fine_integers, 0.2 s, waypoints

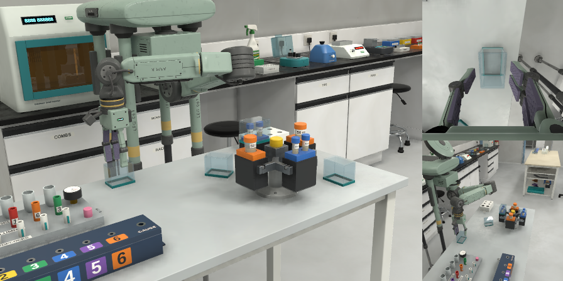R 451 -349 877, -1 0 -100, -100 -1 0, 62. Base. Camera 1645 -842 1302, -79 54 -29, 57 82 -4
45069,-34868,87682,22347,-22041,-66,6193,0,0,0

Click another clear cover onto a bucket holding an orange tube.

45058,-34869,85862,22295,-22083,-48,6193,0,-3,2
